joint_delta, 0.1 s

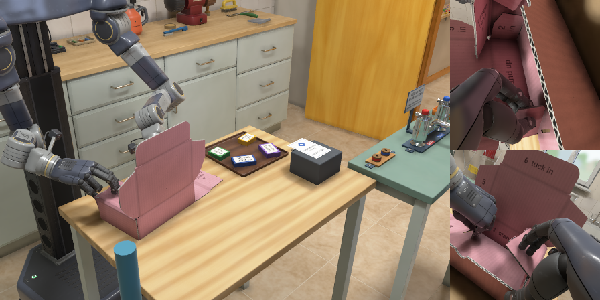R joints 87 -10 -59 112 52 -70 -48, 468 -174 84, 40 41 -82, 82 23 52, 61, tips 15 1 124, 24 77 125, 6 76 126, -10 40 66, -21 39 60. L joints 22 39 -75 86 11 -49 -21, 564 -14 29, 62 22 -75, -34 94 0, 0, tips 14 -36 124, 24 -49 125, 6 -46 123, -10 -43 56, -22 -42 51. Torso joints 559. Base. Camera 1305 -756 741, -53 70 -48, 79 61 1

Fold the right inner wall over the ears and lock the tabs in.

R499509490487502515502486t500514500i499496499m500496498r500500498l501500498 L497499496478515510497501t507457475i492522488m498517489r500500500l500500500 T499 B500500500
